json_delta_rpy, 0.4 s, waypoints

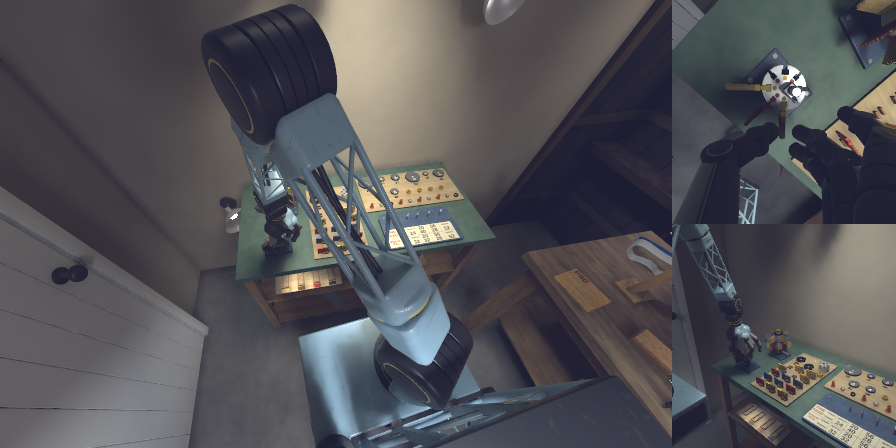R 597 237 113, 17 0 -99, 63 -77 11, 17, tips 0 -19 176, 30 79 178, 0 21 178, -30 19 178. Camera 12 184 904, 60 -16 -79, -26 -96 0

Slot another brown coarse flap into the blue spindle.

{"arm": {"position": {"x": 20.6, "y": -62.1, "z": 16.4}, "rotation": {"roll": 0.0, "pitch": 0.3, "yaw": 16.0}, "thumb": {"thumb_x": 0.0, "thumb_y": 0.1, "thumb_z": 0.1}, "index": {"index_x": 0.0, "index_y": 0.7, "index_z": 0.2}, "middle": {"middle_x": 0.0, "middle_y": 0.7, "middle_z": 0.0}, "ring": {"ring_x": 0.0, "ring_y": 0.4, "ring_z": 0.2}}}
